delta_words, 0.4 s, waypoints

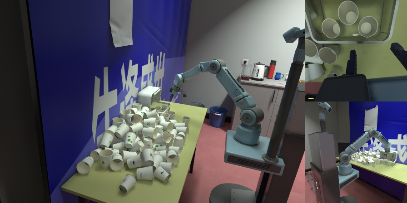R 191 589 1732, -34 94 5, 14 0 99, 72. Base. Camera 743, 2 34 94, 100 -6 0

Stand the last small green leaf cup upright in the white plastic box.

R right 37 up 28 near 11 tipaway 0 B500500500
